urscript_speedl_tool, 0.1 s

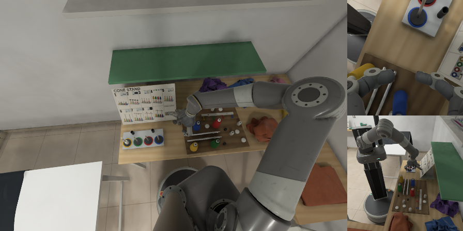R 50 823 310, -23 96 -13, -46 1 89, 35, tips 0 -30 158, 30 125 157, 0 28 160, -30 125 157. Base. Head 59 64. Camera 977, 0 90 44, 100 0 0

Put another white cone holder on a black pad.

speedl(in_tool([-0.264, -0.108, -0.062, -0.06, 0.14, 0.09]), a=5)
rq_move(196)
set_thumb([0.000, 0.000, 0.000])
set_index([0.000, 0.000, 0.000])
set_middle([0.000, 0.000, 0.000])
set_ring([0.000, 0.000, 0.000])
set_base([0.000, 0.000, 0.00])
set_head([0.00, 0.00])
